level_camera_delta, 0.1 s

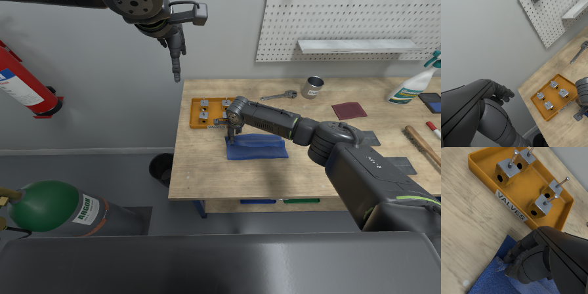R 49 634 415, 2 90 -43, -3 43 90, 1, tips 11 31 105, 20 43 105, 5 45 105, -9 36 47, -19 35 43. L -94 241 367, 0 100 0, 2 0 -100, 81, tips 13 10 103, 18 -89 104, 3 -90 105, -11 -90 102, -24 -88 86. Camera 673, 0 86 51, 100 0 0

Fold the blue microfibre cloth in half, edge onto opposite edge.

R500500500500500500525t502487499i500517500m500516501r500498506l501497505 L500500500500500500500
